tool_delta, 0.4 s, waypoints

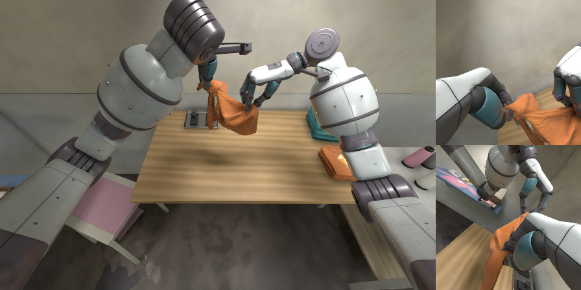R 115 352 508, -29 96 1, -96 -29 2, 0, tips 20 47 154, 32 65 156, 6 62 153. L -35 274 520, -2 97 24, 10 24 -97, 1, tips 19 -49 151, 29 -71 154, 6 -71 154. Base. Head 0 48. Camera 672, 0 74 67, 100 0 0

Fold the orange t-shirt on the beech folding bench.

R498514540493498504500t505531488i497478490m500494497 L500500500500500500499t506479491i500516493m500507496 B500500500
